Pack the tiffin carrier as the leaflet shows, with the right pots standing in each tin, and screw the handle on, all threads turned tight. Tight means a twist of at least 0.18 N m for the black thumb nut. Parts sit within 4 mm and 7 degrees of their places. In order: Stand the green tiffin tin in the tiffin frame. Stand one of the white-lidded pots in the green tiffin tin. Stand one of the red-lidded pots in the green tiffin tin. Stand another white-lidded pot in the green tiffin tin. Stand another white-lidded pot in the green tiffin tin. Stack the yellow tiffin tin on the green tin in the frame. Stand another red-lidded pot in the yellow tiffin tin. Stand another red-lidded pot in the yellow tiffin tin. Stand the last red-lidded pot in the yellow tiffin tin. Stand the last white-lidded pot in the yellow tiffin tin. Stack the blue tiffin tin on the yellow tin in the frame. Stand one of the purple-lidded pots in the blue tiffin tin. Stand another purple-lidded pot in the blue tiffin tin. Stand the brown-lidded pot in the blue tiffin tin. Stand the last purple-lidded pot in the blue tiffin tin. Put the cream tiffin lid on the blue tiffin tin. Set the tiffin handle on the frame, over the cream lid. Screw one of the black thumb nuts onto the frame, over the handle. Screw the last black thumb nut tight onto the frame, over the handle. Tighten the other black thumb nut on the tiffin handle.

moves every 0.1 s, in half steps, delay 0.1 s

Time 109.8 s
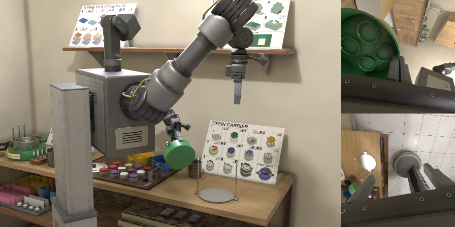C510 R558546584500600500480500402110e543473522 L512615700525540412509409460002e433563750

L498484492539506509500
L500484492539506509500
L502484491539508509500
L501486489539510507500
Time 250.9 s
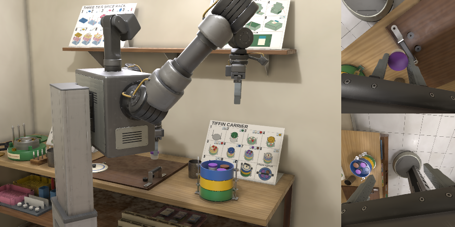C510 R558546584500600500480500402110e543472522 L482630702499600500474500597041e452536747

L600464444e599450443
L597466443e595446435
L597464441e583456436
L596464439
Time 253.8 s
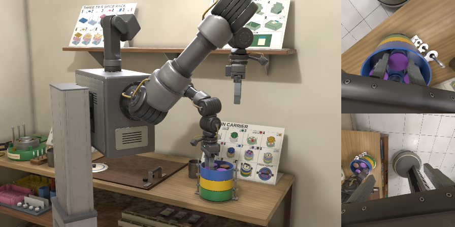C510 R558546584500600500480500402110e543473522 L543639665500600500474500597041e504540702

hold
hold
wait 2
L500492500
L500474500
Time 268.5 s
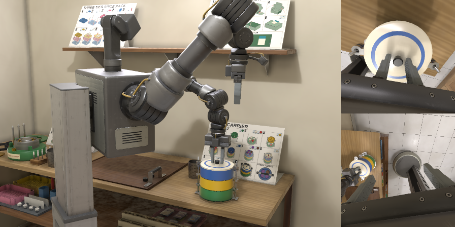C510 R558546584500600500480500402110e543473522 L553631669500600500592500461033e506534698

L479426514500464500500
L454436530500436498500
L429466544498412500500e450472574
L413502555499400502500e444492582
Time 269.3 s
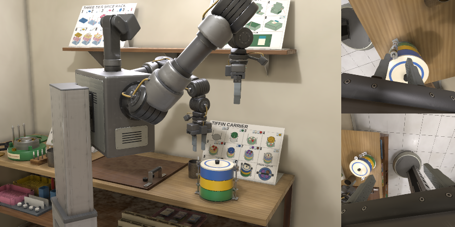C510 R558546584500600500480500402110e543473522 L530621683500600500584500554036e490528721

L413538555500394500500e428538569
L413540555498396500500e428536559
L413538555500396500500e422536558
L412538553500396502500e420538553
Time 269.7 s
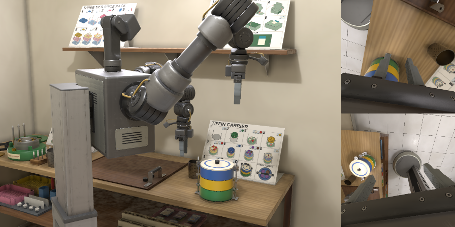C510 R558546584500600500480500402110e543473522 L513629694501600500526500596036e475535735

L414538552500396502503e417536547
L416538552500398500500e410530545
L414540552500400500500e407528540
L419538549500404500500
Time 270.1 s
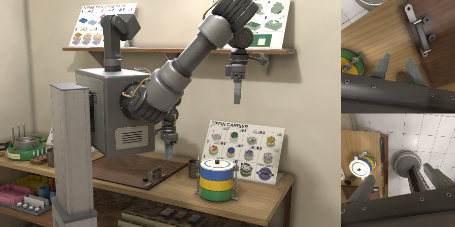C510 R558546584500600500480500402110e543473522 L495637705500600500455500589039e458542745

L432538542500416500500
L453536528500446500500
L477530514500476500500
L495518505
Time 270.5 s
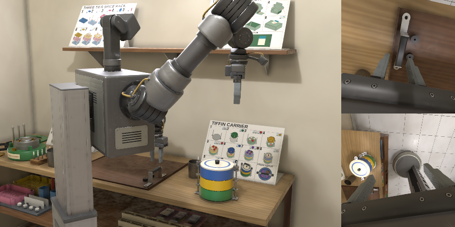C510 R558546584500600500480500402110e543473522 L481645713501600500414501551039e442548750

L500506500
L502500500500500500500
hold
hold
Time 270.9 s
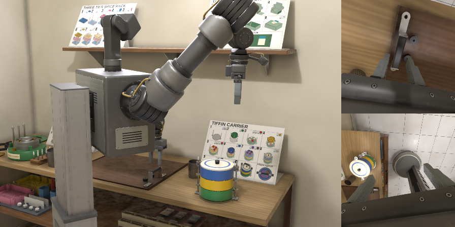C510 R558546584500600500480500402110e543473522 L480647714501600500412500548039e441550750

L500510500
L500522500
L500538500500498502500
L498548500
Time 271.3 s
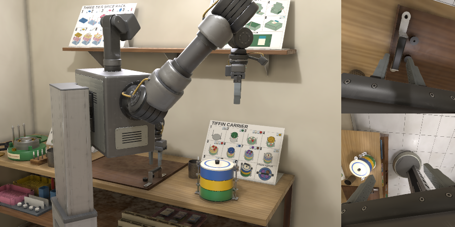C510 R558546584500600500480500402110e543473522 L480649714501600500412501548039e441551750

L498544500
L498532500
L500516500
hold
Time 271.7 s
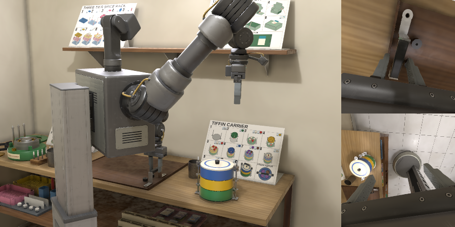C510 R558546584500600500480500402110e543473522 L480657714499600500412500547039e442557749

hold
L500500500500500500462
L500500500
hold
hold
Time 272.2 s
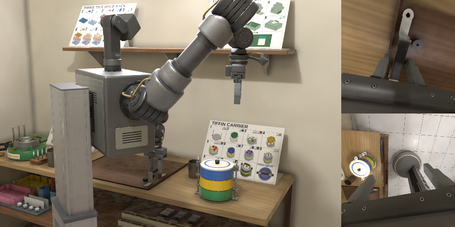C510 R558546584500600500480500402110e543473522 L480659714500600500412500547039e442557749

hold
hold
L500496500
L500482500
L500464500
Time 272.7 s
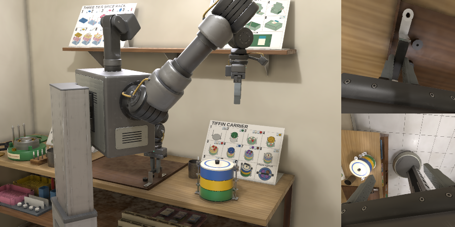C510 R558546584500600500480500402110e543473522 L480658714500600500412500547019e442557749

L505434497500504500500e501454506
L510410491500510500500e505442505
L523404484500522500500e520436499
L532414478500532500500
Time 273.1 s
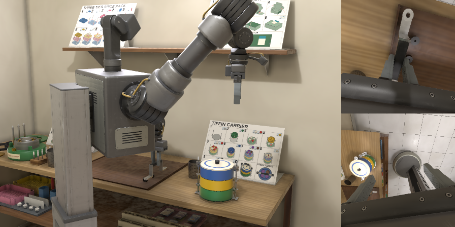C510 R558546584500600500480500402110e543473522 L481646713500600500413500550019e442549750

L549428472500538500500
L559440465500540500500e573440472
L568452458500540502500e583442467
L573458455500540500500e581454461
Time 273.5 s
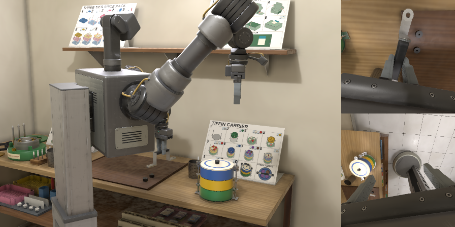C510 R558546584500600500480500402110e543473522 L490631708500600500428500570019e452538747

L573466453500540500500e575470461
L575466453500540500500
L575466453500540500500
L575466453500540498500
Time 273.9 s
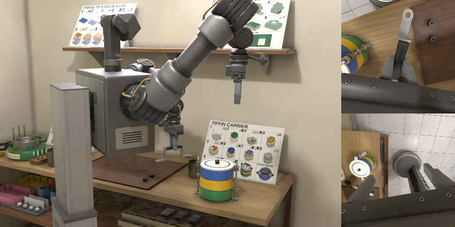C510 R558546584500600500480500402110e543473522 L505624698500600500451500587019e468530739

L573466453500540498500e561472448
L573466453500540500500e561454440
L575466455500540500500e558448434
L575466455500538498500
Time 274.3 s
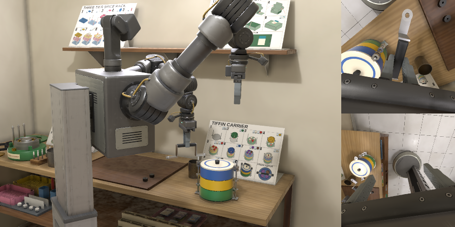C510 R558546584500600500480500402110e543473522 L518618690500600500474500597019e481523728

L575466453500540498500
L573466453500540500500
L573470455500538500500
L575474455500538498500
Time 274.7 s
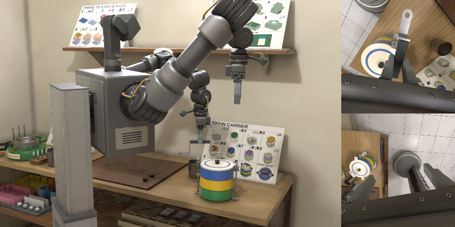C510 R558546584500600500480500402110e543473522 L536610679500600500506500600019e492517715

L573492453500540498500
L566510459500538498500
L543528473500526500500
L520534489500512500500
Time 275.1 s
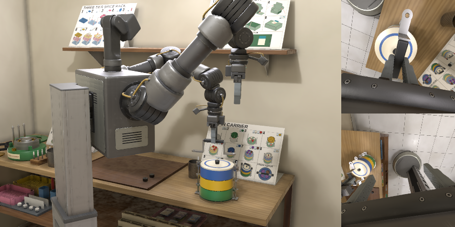C510 R558546584500600500480500402110e543473522 L550608670500600500533500594019e501516700

L504524499
hold
L497500503
hold
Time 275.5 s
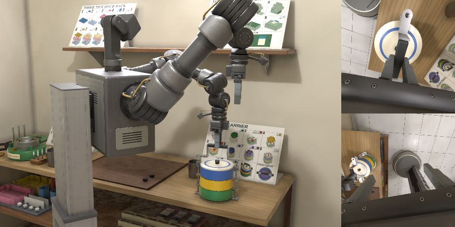C510 R558546584500600500480500402110e543473522 L553613669500600500538500592019e503519697

hold
hold
hold
L498504500
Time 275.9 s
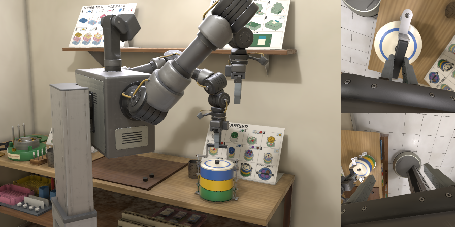C510 R558546584500600500480500402110e543473522 L553613669500600500538500592019e503520698

L498508500
L498512500502502500500
L500512500
L500512498
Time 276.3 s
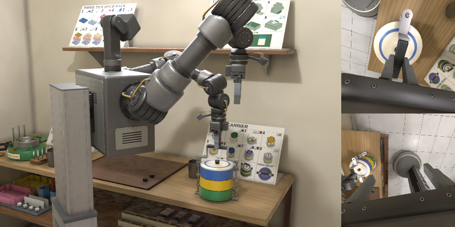C510 R558546584500600500480500402110e543473522 L553614669500600500538500592019e503520698

L500510500
L500510500
L500512500
L500512498
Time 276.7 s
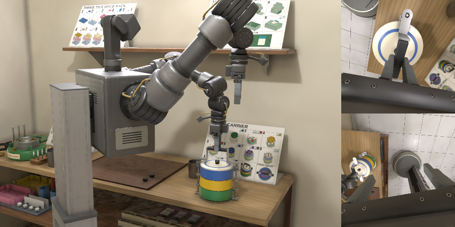C510 R558546584500600500480500402110e543473522 L553617669500600500539500592019e504522697

L500512500
L500510500
L498510500
L498508500
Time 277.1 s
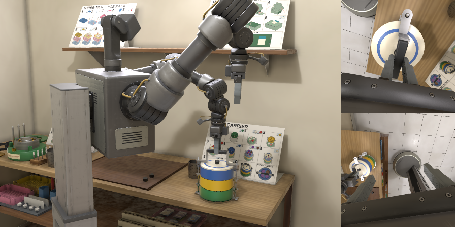C510 R558546584500600500480500402110e543473522 L553619669500600500539500592019e504524697

hold
L500500500
hold
hold
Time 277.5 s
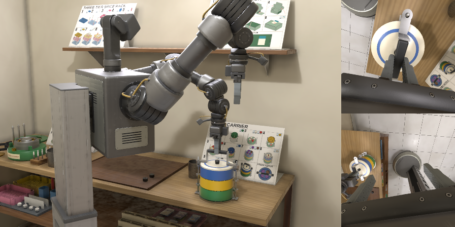C510 R558546584500600500480500402110e543473522 L553619669500600501539499592019e505524697

hold
hold
hold
L498500500500500500513
hold
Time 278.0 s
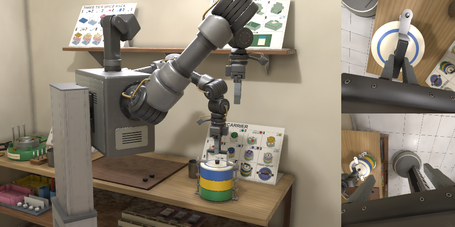C510 R558546584500600500480500402110e543473522 L553619669500600500539500592019e505524697

hold
hold
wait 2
L500498500
L500484500
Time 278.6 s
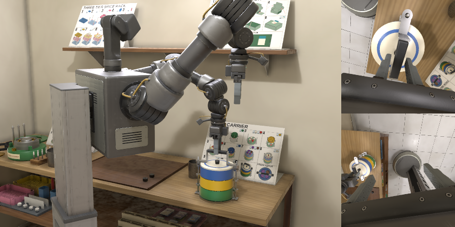C510 R558546584500600500480500402110e543473522 L553620669500600500539500592032e504524697

L496466501500496500500
L480442503500472500500
L460434506500446500500
L431464513500430500500
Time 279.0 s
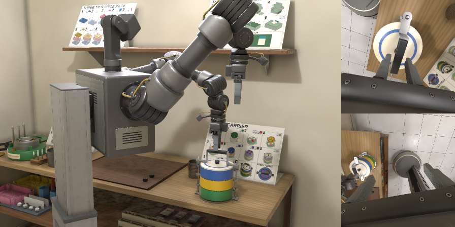C510 R558546584500600500480500402110e543473522 L552615669500600500536500593032e503520699

L410510518498424500500e460512572
L401542526498420500500e458514570
L401552533500418500503e457518566
L404552538500420502500
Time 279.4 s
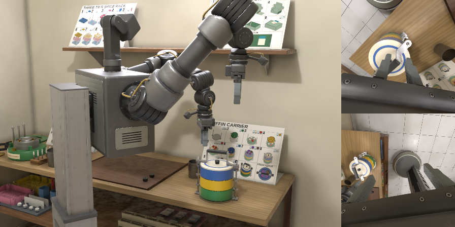C510 R558546584500600500480500402110e543473522 L535612672500600500480500598032e495519712

L407550540499420502500
L410550545500420500500
L411552549500420500500
L410552553500420500500
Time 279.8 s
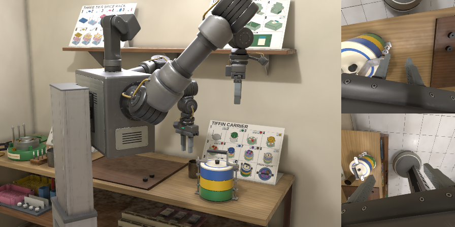C510 R558546584500600500480500402110e543473522 L516622681500600500431500572035e485527726

L413550555500420502500e435540555
L414550552500420502500e429536555
L414550552500420500500e420540553
L416550552500420500500e415544550
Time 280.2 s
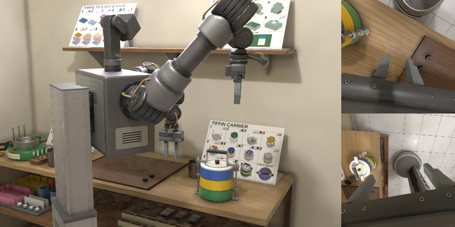C510 R558546584500600500480500402110e543473522 L498633692500600500403500523035e471536738

L414550554500420500503e408540545
L414552554500420500500e401540541
L416556554500420500500e399540533
L423562548500422500500
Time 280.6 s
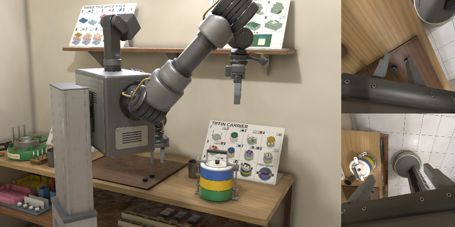C510 R558546584500600500480500402110e543473522 L481644702500600500406500467038e452545747

L435566539500430500500
L461558524500454500500
L483544513500478500500
L499524502500494500500
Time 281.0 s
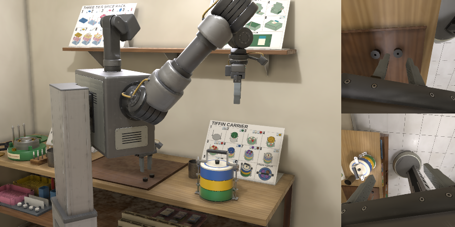C510 R558546584500600500480500402110e543473522 L468656711500600500431500427038e436553751

hold
hold
hold
hold
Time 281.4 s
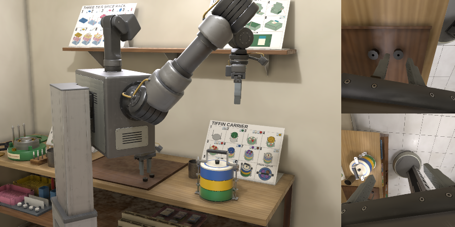C510 R558546584500600500480500402110e543473522 L468659711500600500433500425038e435555751

hold
L500510500
L500520498
L500534498
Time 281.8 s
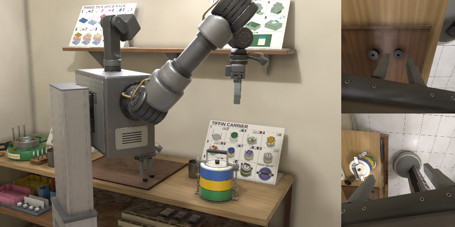C510 R558546584500600500480500402110e543473522 L468660711500600500433500426038e436556751

L500540500
L500536500
L500522500
L500510500
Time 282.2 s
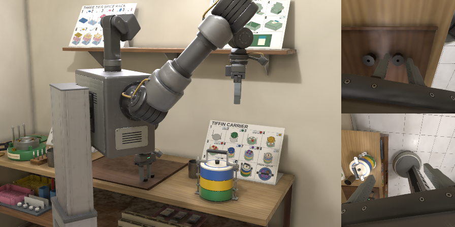C510 R558546584500600500480500402110e543473522 L467667711500600500433500426038e436561750

L500504498
hold
L500500500
L500500500500500500462
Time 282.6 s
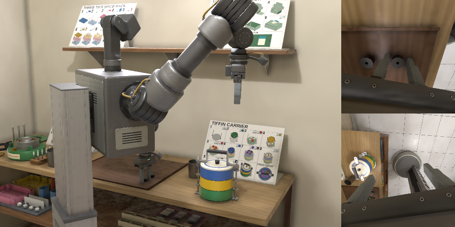C510 R558546584500600500480500402110e543473522 L467669711500600500433500426038e437562750

hold
L500500500
hold
hold
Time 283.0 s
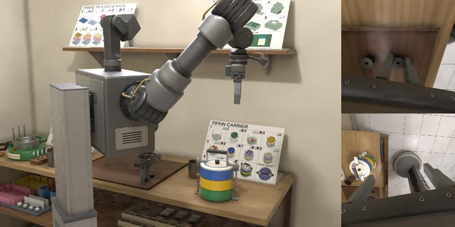C510 R558546584500600500480500402110e543473522 L468669711500600500433500426025e437562750

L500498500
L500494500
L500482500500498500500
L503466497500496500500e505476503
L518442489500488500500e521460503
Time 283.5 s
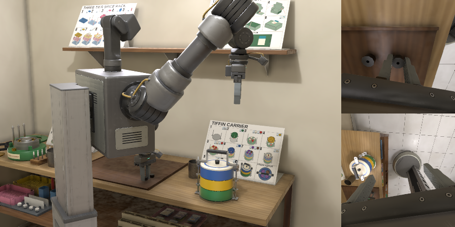C510 R558546584500600500480500402110e543473522 L467667711500600500434500425025e436561750

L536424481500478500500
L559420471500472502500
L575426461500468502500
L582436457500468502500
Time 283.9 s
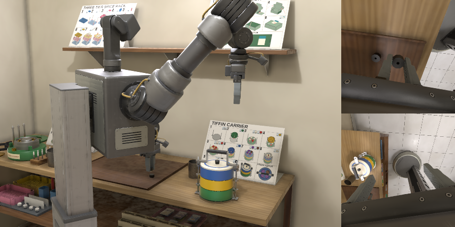C510 R558546584500600500480500402110e543473522 L476652706500600500446500416026e443552750

L586440456500470500500
L588440456500470500500e590454463
L587442454500468500500e585450459
L587442454500468500500
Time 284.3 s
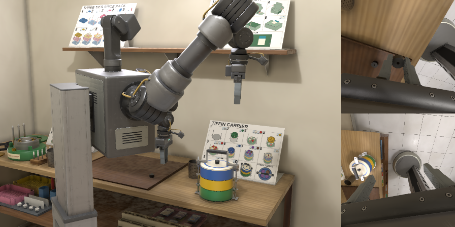C510 R558546584500600500480500402110e543473522 L494639697500600500466500406025e462544743

L586442454500470500500
L586440456500470500500
L586442456500470500500e561456448
L587442454500468498500e561438438
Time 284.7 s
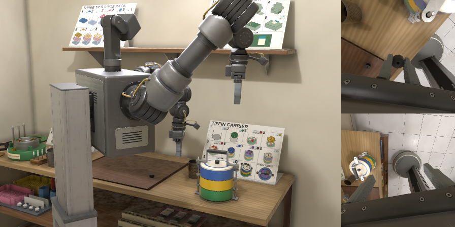C510 R558546584500600500480500402110e543473522 L511627688500600500488500401025e477535734

L586442454500470498500e555438437
L577448460500474500500
L566458465500478500500
L540482480500486500500
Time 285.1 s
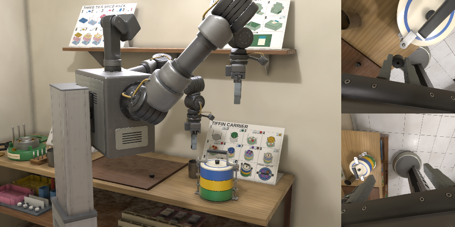C510 R558546584500600500480500402110e543473522 L526617680500600500506500400025e488524721

L519500493
L502508501
L498508500
hold
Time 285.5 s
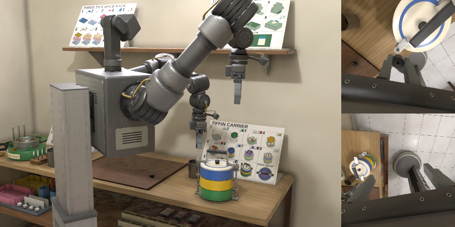C510 R558546584500600500480500402110e543473522 L532616677500600500512500401025e492523717

hold
hold
hold
hold
